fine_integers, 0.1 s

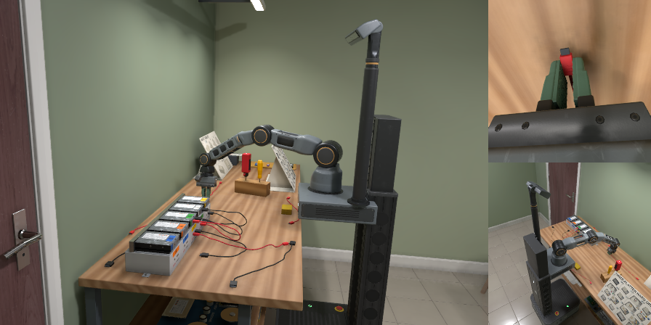R 648 -137 34, 0 17 -98, 100 -4 -1, 12. Base. Camera 216 1671 598, 13 -97 -20, -99 -14 3
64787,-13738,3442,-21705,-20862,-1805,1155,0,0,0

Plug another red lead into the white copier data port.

64277,-11700,7333,-22080,-20493,-1839,0,15,0,-3
